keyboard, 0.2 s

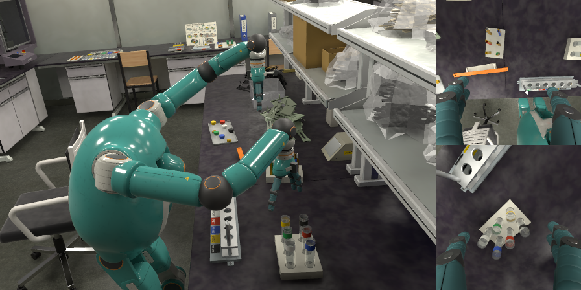R 162 686 1059, 0 100 -1, 67 0 74, 126, tips 0 -75 146, 12 74 147, -12 74 147. L 126 500 1482, 0 100 -1, -8 -1 -100, 126, tips 0 75 145, 12 -74 147, -12 -74 147. Base. Camera 1702, -3 42 91, 100 8 0

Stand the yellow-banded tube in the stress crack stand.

R> f2 x2 thumb 0 6 0 index 0 -6 0 middle 0 -6 0
